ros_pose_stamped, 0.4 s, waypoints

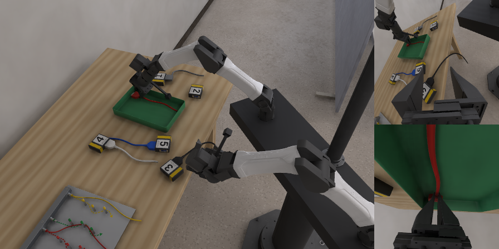R 499 -691 24, 37 -46 -80, 78 62 1, 7. L 393 -194 154, -15 -83 -53, -79 43 -44, 64. Camera 724 499 1096, -24 -64 -73, -92 39 -4
right_pose: {position: {x: 0.4995, y: -0.6911, z: 0.0244}, orientation: {x: 0.415, y: 0.854, z: -0.133, w: 0.283}}
right_gripper: {position: 0.0072}
left_pose: {position: {x: 0.3927, y: -0.1945, z: 0.1542}, orientation: {x: 0.359, y: -0.799, z: 0.396, w: 0.275}}
left_gripper: {position: 0.0643}

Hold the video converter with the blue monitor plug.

right_pose: {position: {x: 0.4988, y: -0.6920, z: 0.0218}, orientation: {x: 0.415, y: 0.855, z: -0.134, w: 0.281}}
right_gripper: {position: 0.0252}
